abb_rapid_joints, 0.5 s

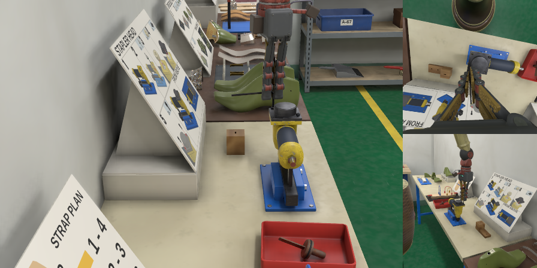R joints -8 16 41 97 0 25 -6, 524 69 993, 2 0 -100, -25 97 0, 3. Torso joints 395. Base. Camera 583 1171 1355, 8 -92 -39, -100 -7 -3
MoveAbsJ [-7.9,16.1,41.0,97.2,-0.3,24.6,-6.3], vmax, fine, tool0;
g_MoveTo 3.0;
Set_torso [394.6];
Set_base [0.0,0.0,0.0];

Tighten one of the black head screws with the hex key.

MoveAbsJ [-7.8,16.7,41.1,96.7,-0.2,24.4,-6.4], vmax, fine, tool0;
g_MoveTo 0.0;
Set_base [0.0,0.1,0.0];
